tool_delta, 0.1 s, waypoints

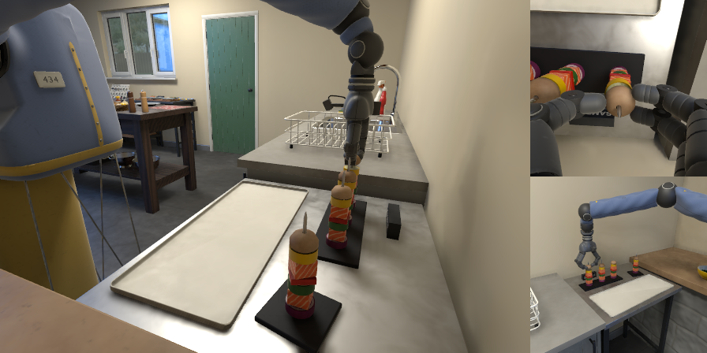R 226 202 683, 0 100 0, 38 0 93, 28, tips 0 -26 157, 15 24 160, -15 25 160. Camera 340, 0 34 94, 100 -1 0

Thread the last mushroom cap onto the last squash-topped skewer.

R499500509500500500486t500502500i500498499m500496499
